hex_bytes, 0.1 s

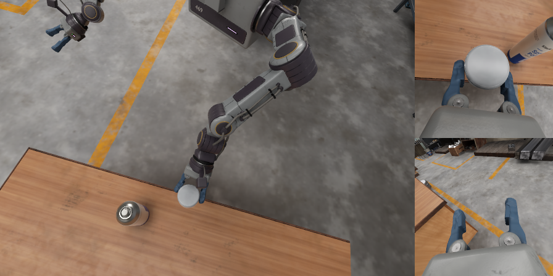R -514 575 619, -82 34 -46, -49 0 87, 72. L 1 616 87, -29 68 -68, -92 0 39, 64. Base. Camera 742, 8 91 40, 100 -9 0

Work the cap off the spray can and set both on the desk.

8008008008008008000007E07898AE8008008003C9800800800
